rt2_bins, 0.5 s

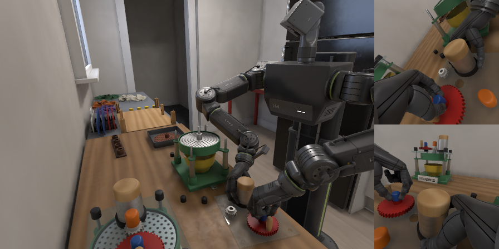R 492 117 21, 16 61 -78, 98 -16 8, 53, tips 15 6 105, 20 69 105, 6 74 105, -9 34 52, -17 33 47. L 528 220 52, 0 0 -100, -68 74 0, 11, tips 13 -27 104, 20 -49 105, 5 -52 105, -8 -34 54, -18 -33 49. Base. Camera 917 503 480, -48 -81 -34, -85 52 -5

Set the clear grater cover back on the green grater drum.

0 128 128 172 128 128 128 135 128 128 128 128 128 128 128 128 128 128 128 126 128 128 126 128 128 171 128 128 128 255 128 125 127 128 129 127 128 129 128 128 128 126 128 128 126 128 128 128
